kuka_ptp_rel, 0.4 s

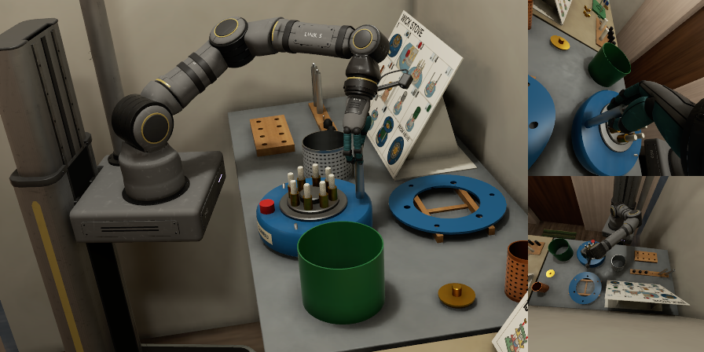R joints -47 63 -82 77 25 86 86, 508 -73 148, 1 0 -100, -37 -93 0, 8, tips 5 29 103, 20 49 105, 5 51 104. Torso joints 487. Base. Camera 541 -1245 734, -17 87 -46, 99 13 -10

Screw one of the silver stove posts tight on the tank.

PTP_REL {A1 1.53, A2 0.41, A3 0.54, A4 -2.21, A5 0.17, A6 2.32, A7 1.82}
GRIP(0.0)
SET_thumb({thumb_x -1.6, thumb_y -5.9, thumb_z 2.9})
SET_index({index_x 0.3, index_y 2.1, index_z 0.8})
SET_middle({middle_x 0.0, middle_y 1.7, middle_z 1.0})
